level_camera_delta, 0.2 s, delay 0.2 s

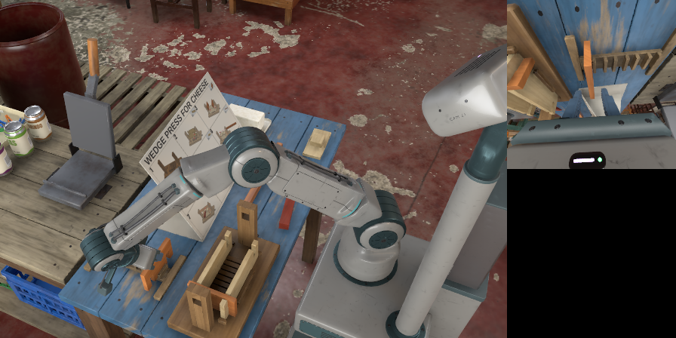R -256 977 678, 23 82 52, -92 0 40, 36. Base. Camera 1888, 0 71 70, 100 0 0

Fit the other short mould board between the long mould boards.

R501518501500500500500 B500500500
